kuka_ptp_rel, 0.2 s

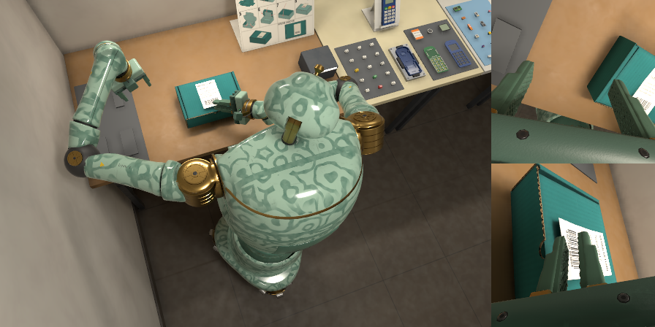R joints 62 25 -89 124 14 -62 14, 430 89 906, 58 71 -39, 54 2 84, 12. L joints 91 65 -67 101 132 -118 93, 504 344 1012, 10 -14 -99, 28 -95 16, 80. Torso joints 276. Base. Camera -213 252 2046, 32 -15 -93, -32 -95 4

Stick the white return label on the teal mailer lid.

R: PTP_REL {A1 4.62, A2 -2.00, A3 1.16, A4 1.51, A5 12.86, A6 -7.31, A7 -0.38}
R: GRIP(9.2)
L: PTP_REL {A1 -0.04, A2 -0.06, A3 0.00, A4 -0.14, A5 -0.03, A6 0.01, A7 -0.08}
